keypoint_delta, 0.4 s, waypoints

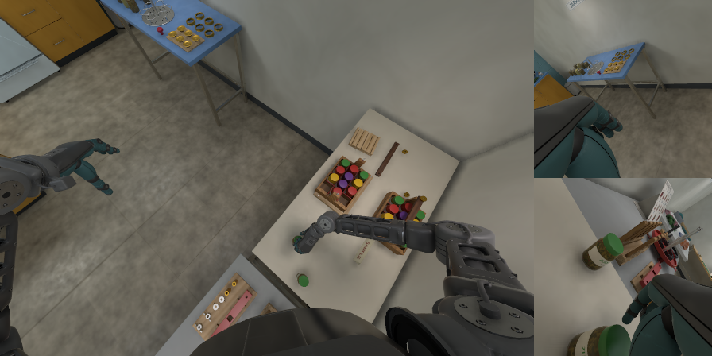R 154 902 3, -29 95 14, -43 0 -90, 38, tips 15 10 124, 15 83 126, 6 44 74, -10 41 66. L -411 432 178, 0 100 0, 18 0 -98, 96, tips 15 12 123, 21 -106 124, 4 -106 125, -13 -107 122. Base. Camera 1782, 0 94 34, 100 0 0

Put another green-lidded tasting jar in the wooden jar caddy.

R500504500498500495502500504t500505500i500495500m500500500r500501499 L500500500
